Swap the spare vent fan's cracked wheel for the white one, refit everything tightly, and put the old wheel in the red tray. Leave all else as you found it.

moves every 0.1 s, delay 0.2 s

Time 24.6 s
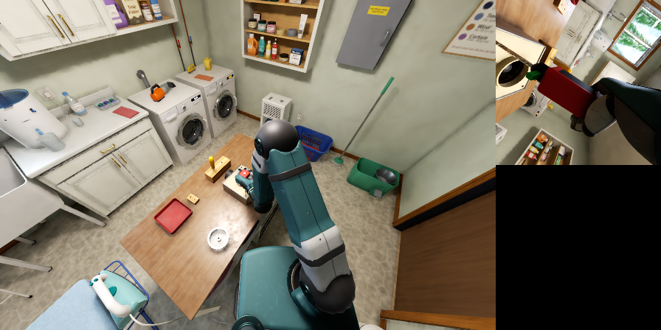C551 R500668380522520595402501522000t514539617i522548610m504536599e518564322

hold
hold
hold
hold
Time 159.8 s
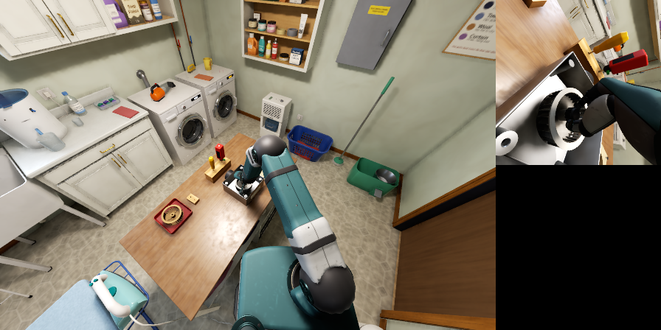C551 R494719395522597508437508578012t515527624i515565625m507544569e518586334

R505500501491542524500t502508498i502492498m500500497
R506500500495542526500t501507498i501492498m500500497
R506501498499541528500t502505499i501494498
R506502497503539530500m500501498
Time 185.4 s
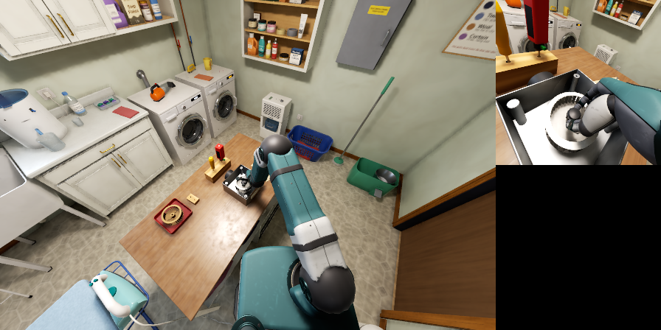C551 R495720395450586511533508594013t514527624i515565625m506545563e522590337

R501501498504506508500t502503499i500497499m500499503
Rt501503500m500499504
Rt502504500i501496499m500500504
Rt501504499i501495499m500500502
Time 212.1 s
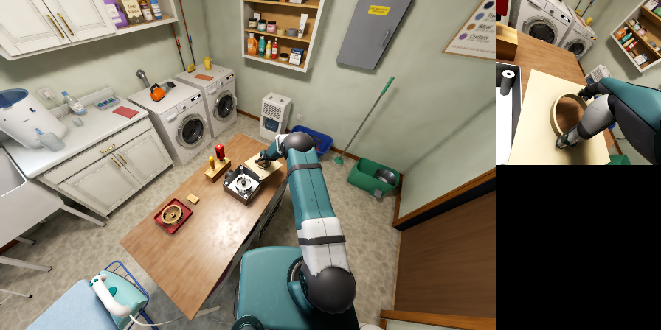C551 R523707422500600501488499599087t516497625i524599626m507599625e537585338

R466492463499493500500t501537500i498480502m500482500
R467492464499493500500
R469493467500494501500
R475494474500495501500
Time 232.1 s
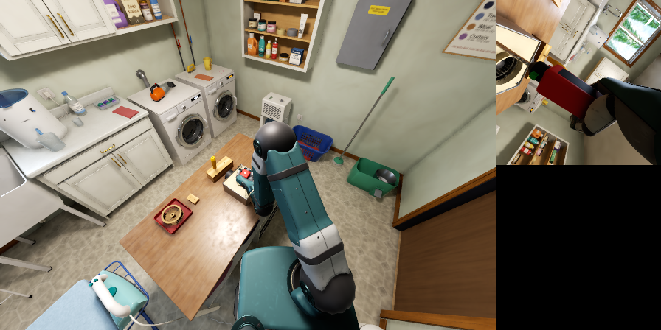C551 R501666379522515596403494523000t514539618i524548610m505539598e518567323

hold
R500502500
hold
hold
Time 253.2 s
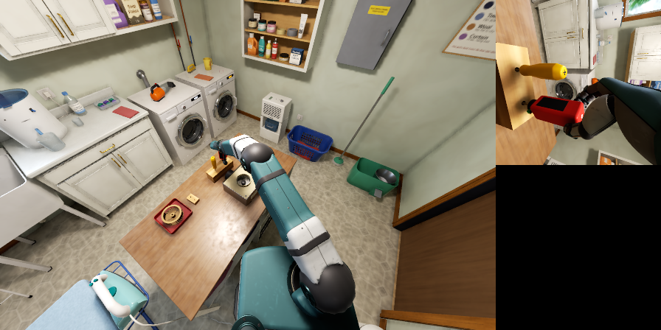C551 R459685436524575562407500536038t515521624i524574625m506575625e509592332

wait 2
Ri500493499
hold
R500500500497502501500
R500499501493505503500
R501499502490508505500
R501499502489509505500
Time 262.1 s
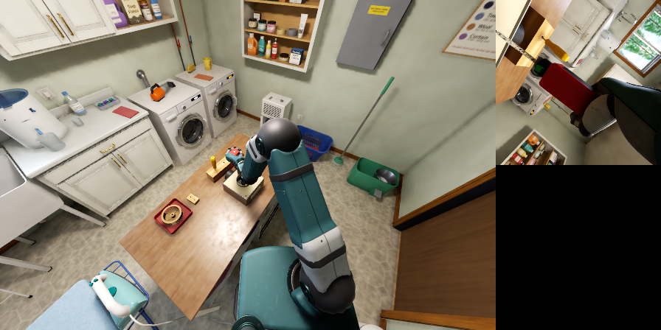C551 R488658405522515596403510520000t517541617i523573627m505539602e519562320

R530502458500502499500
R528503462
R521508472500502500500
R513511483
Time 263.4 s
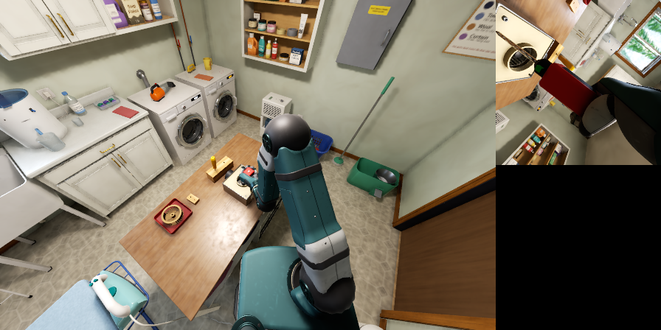C551 R506662380525515596404511524000t517541617i523573627m505539602e522559318

R502501499499501503500
hold
hold
R494502500500499500500
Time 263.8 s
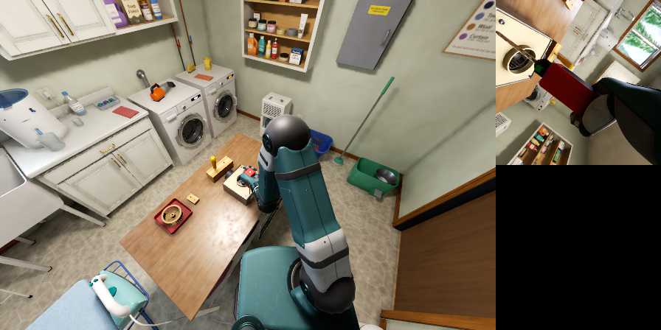C551 R507664379526517595404506526000t517541617i523573627m505539602e522560319

R488504500500497500500
R486505500499497500500
R488505500
R493503500499498501500
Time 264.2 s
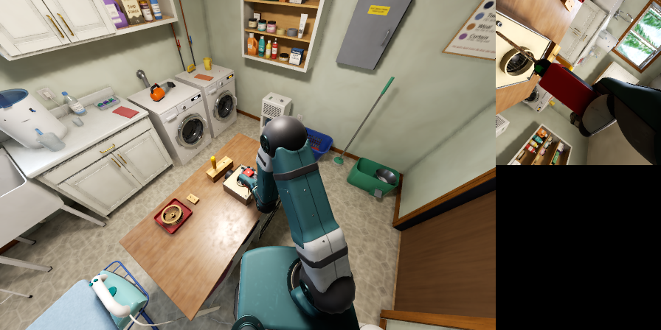C551 R504665379524517596403506523000t517541617i523573627m505539602e520562320

hold
hold
hold
R500500499
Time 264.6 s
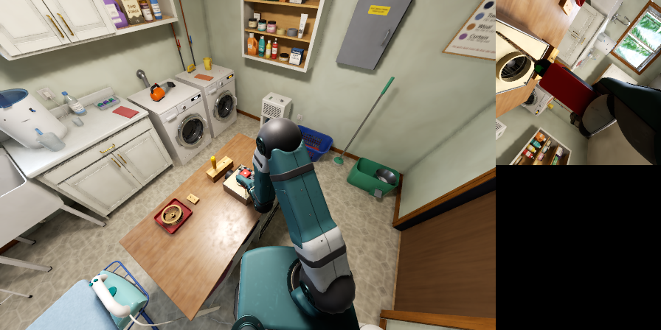C551 R501666379522518596403506522000t517541617i523573627m505539602e519563320

R500502500500500500500
R500503500
R500503500
R500502500
R500501499
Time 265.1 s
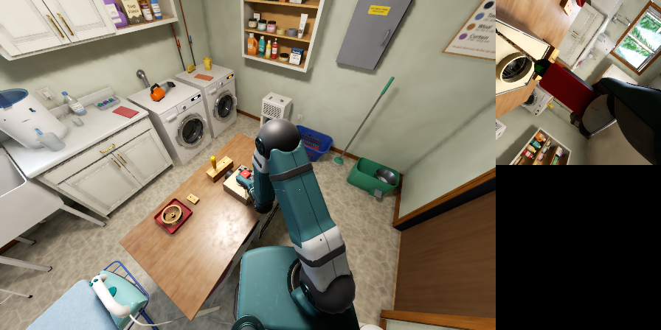C551 R501668379522517596403506522000t517541617i523573627m505539602e519564321

R500501499
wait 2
R500502500
R500504500
R500505500
R500506500
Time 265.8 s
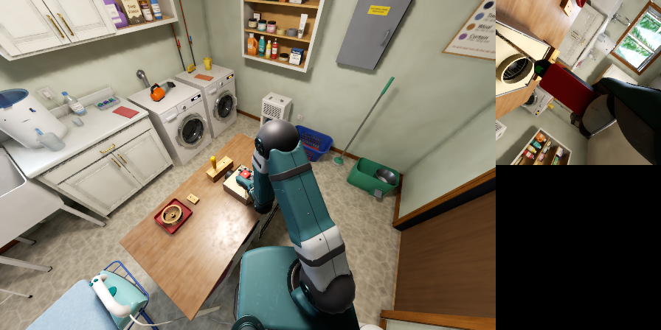C551 R501668380522518596403505522000t516541617i522573627m505539602e518565322

R501507500500500499500
hold
R502507501
hold
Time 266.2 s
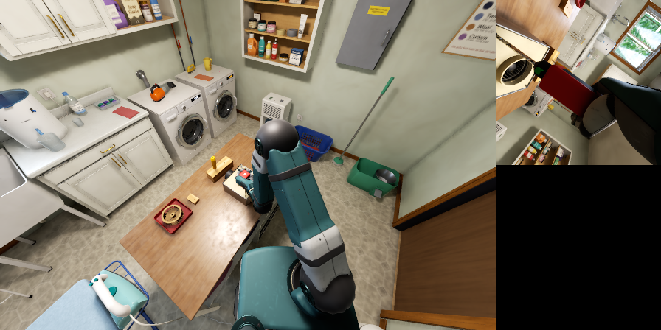C551 R500669380522519596402505521000t515541617i522572627m505538601e518565322

hold
R504506501
hold
hold
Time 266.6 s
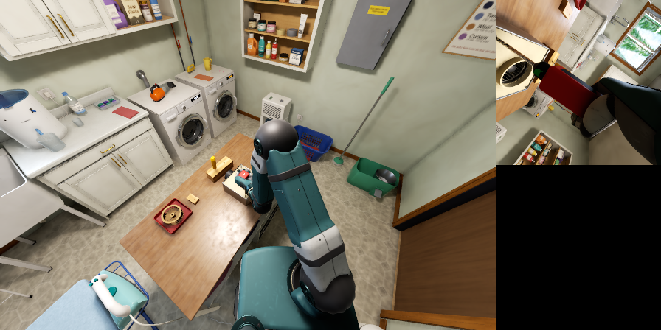C551 R499669379521519596402506520000t514540617i522571627m504538601e517564321

R505504502502501499500
R503502502503500498500
R502501501503500498500
R501500501503500498500
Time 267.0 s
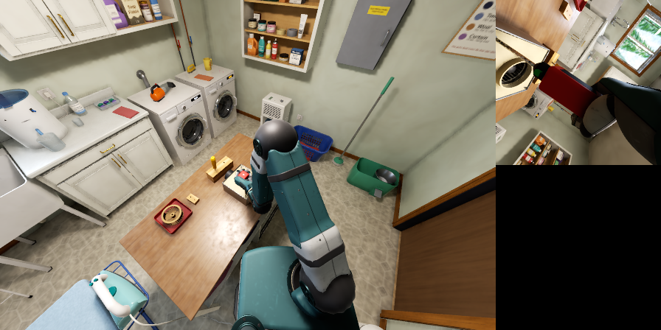C551 R498669379520519596402507519000t515540617i522571627m504538601e517564321

R501498501502499497500
R500497500502499498500
R500495500
R501492500
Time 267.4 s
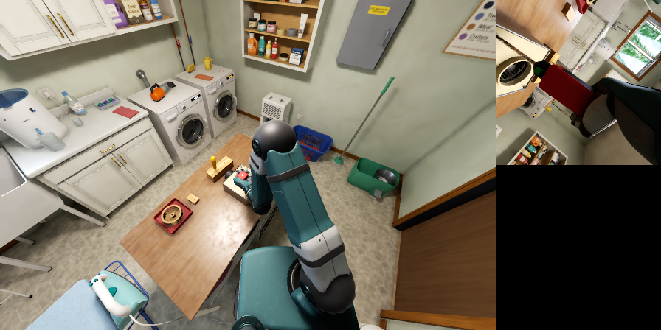C551 R498668378519515597402511518000t516540618i522572627m504538601e517564320

R502487500500500500500
R501485500
R500490500
hold
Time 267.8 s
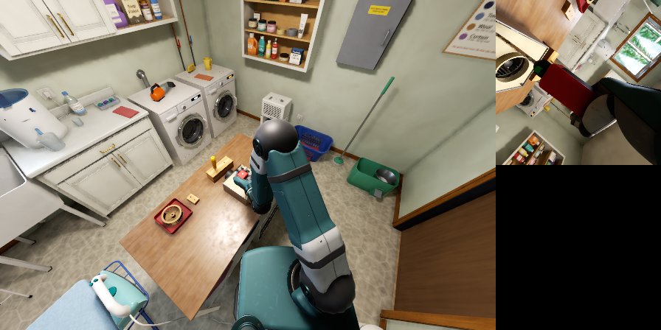C551 R498664378519514597402511518000t516540618i522571627m504538601e518560318

hold
hold
R500491507499501500500
R499484516
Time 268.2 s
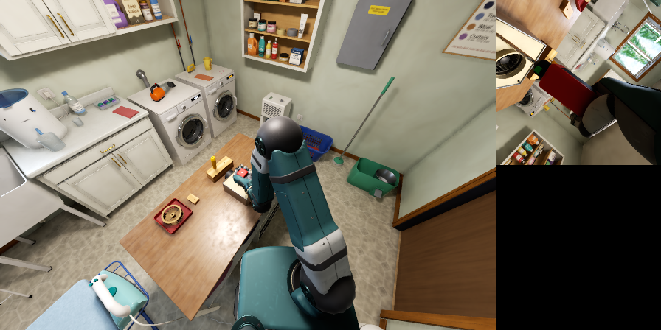C551 R497662378519514597402511518000t516540618i522571627m504538601e518560317

R497487529499503501500
R496494542499503502500
R495498549498504503500
R494500551498504503500
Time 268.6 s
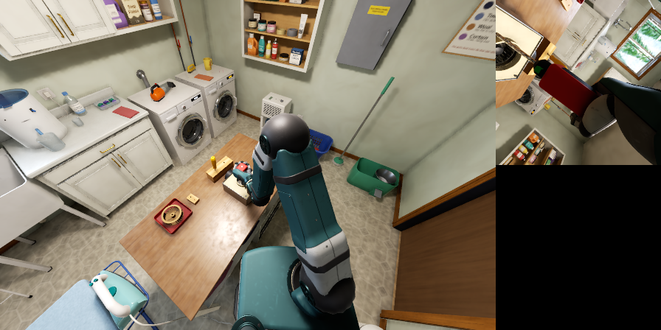C551 R497658388522514597403510521000t516540617i522571627m504538601e521557316

R494499550499503502500
R494500548498503502500
R494502546498503502500
R494504542499502502500
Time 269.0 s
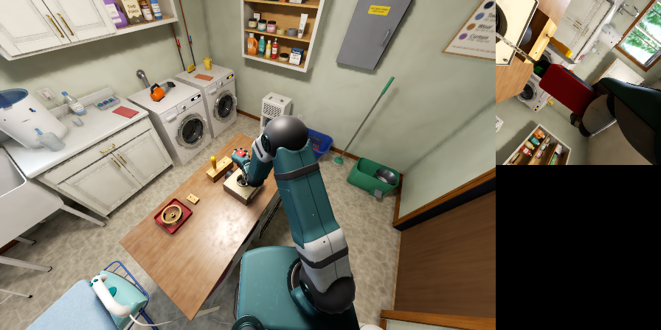C551 R495658410527516595404507526000t516540617i522571627m504538601e522563322

R495509528
R497514514499501501500
R498510504
hold
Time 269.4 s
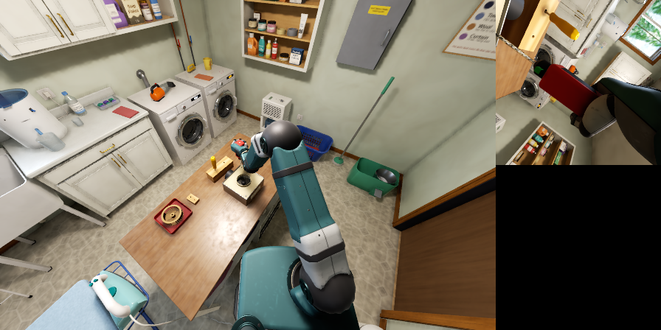C551 R493661426529518594404505528000t516540617i522571627m504538601e521571327

hold
hold
hold
hold
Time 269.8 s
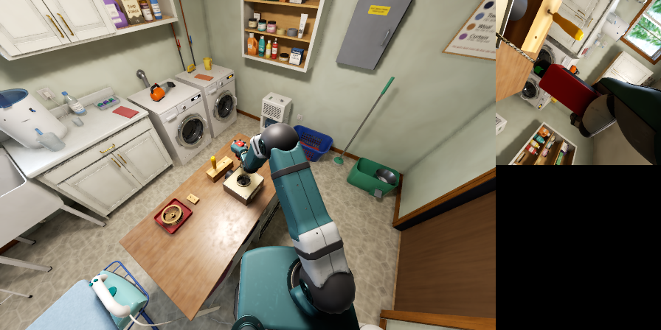C551 R493663427529518594404505528000t516540617i522571627m504538601e521572328

R501502506
R502504512
R503505513499501500500
R502504511
R501502506
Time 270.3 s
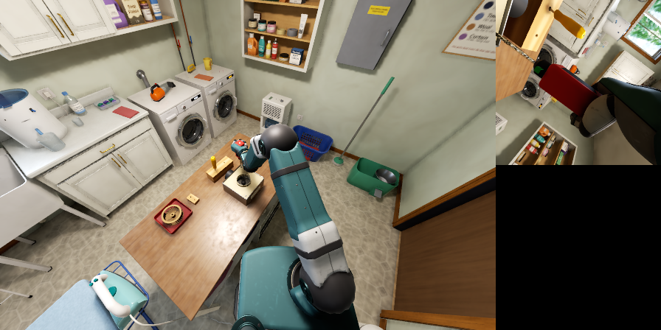C551 R493664430530518594405505529000t516540617i522571627m504538601e521575330

hold
hold
hold
hold
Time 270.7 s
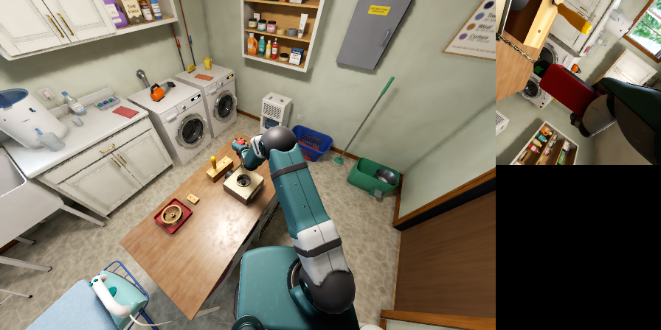C551 R494665432531519593405505530000t516540617i522571627m504538601e522576330

R500501499
R500503499
R500504500
R500503500
R500501499
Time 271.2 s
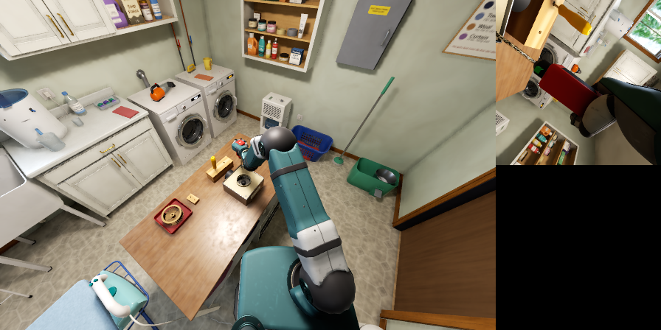C551 R494667432531519593405505530000t516540617i522571627m504538601e521577331

hold
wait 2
R500502499
R500504499
R500505499
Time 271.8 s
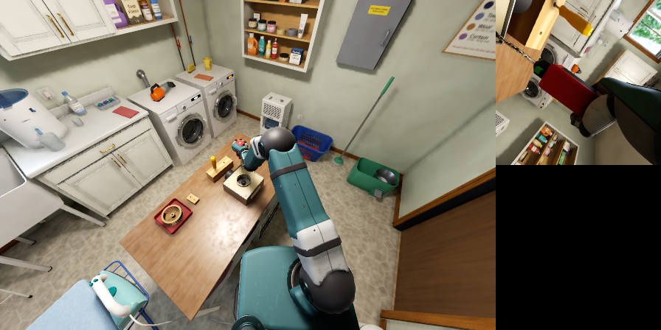C551 R494667432530519593405505530000t516540617i522571627m504538601e521577331

R500507500500500500500
hold
hold
R501507499
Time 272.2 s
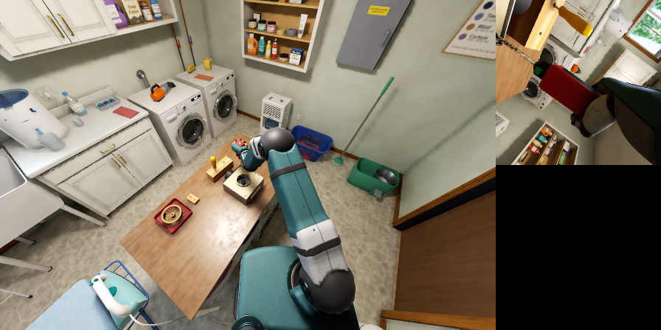C551 R493668433530519593405505530000t515540617i522571627m504538601e521578332

hold
hold
hold
hold
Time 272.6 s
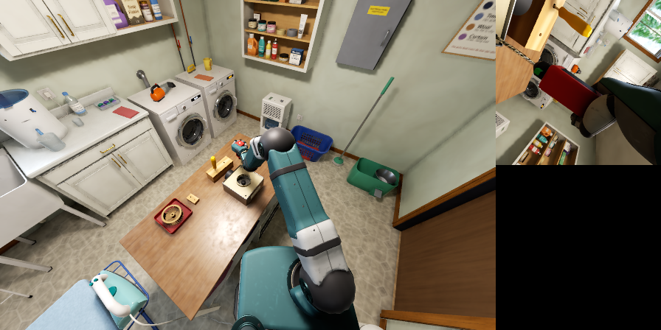C551 R493668432530519593405505530000t515540617i522571627m504538601e521578332

hold
R501507500
hold
hold
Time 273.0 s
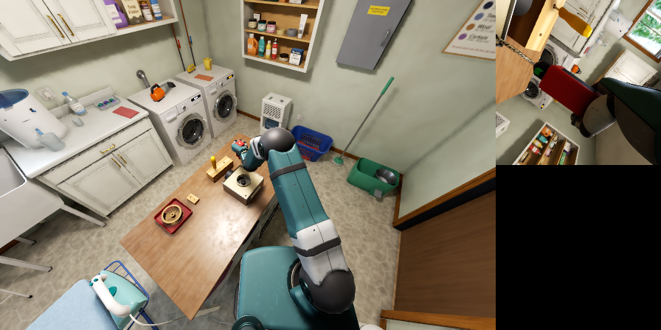C551 R493668432530519593405505530000t515540617i522571627m504538601e521578332

hold
R502507500
hold
R501507500
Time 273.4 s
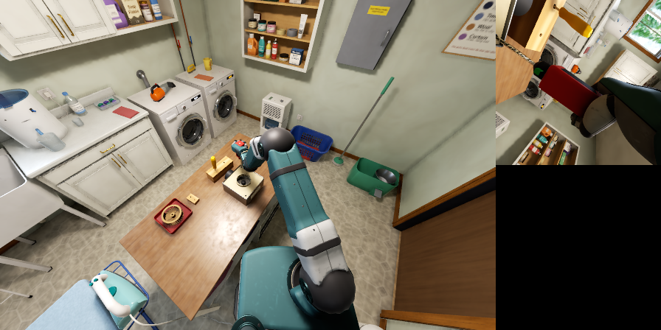C551 R493668432530519593405505530000t515540617i522571627m504538601e521578332

hold
R501507500
hold
hold
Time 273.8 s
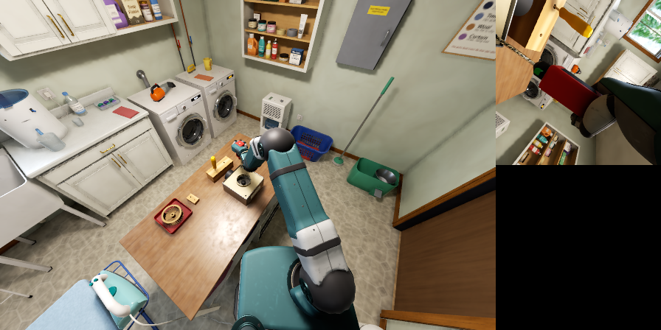C551 R493668432530519593405505530000t515540617i522571627m504538601e521578332

R501507500
hold
R502507500
hold
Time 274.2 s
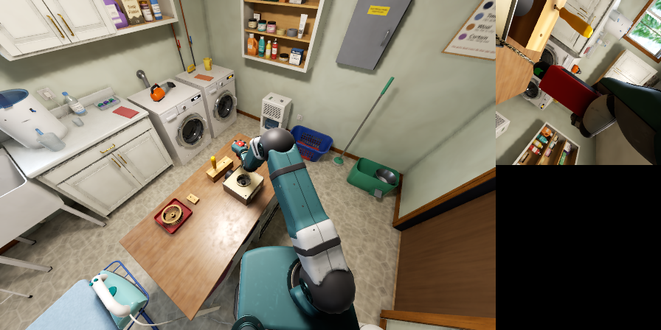C551 R493668432530519593405505530000t515540617i522571627m504538601e521578332

hold
hold
hold
hold
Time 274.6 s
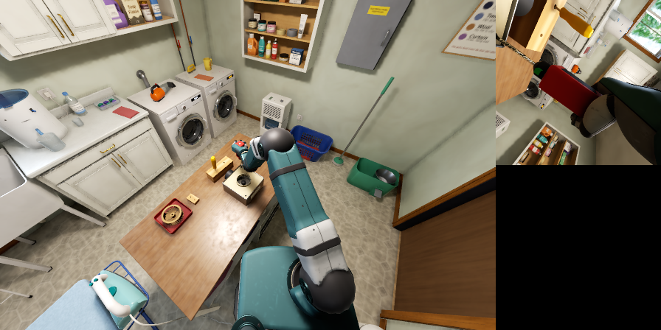C551 R493669432530519593405505530000t515540617i522571627m504538601e521578332

hold
hold
hold
hold
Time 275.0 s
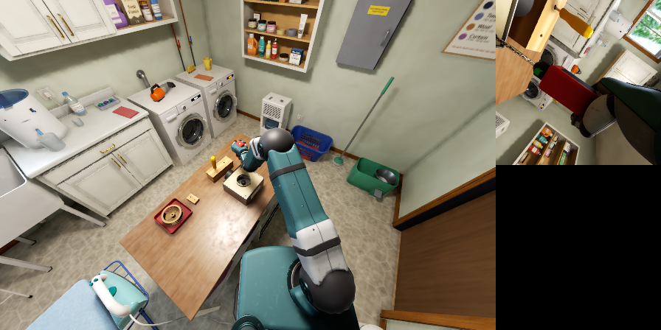C551 R493669432530519593405505530000t515540617i522571627m504538601e520578332

R504506501
hold
hold
hold
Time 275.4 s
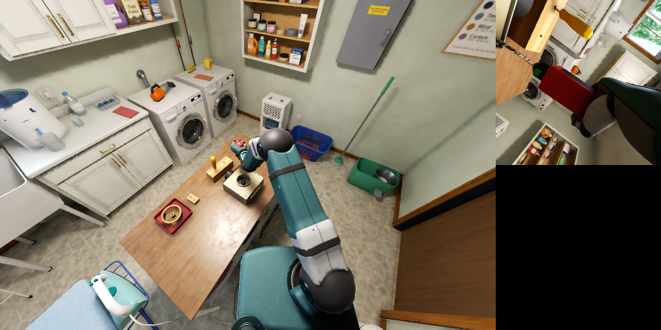C551 R491669432529519594404506529000t514540617i522571627m504538601e520578331

R506504500501501500500
R504503500501500499500
R503501500501500499500
R502500500502500499500
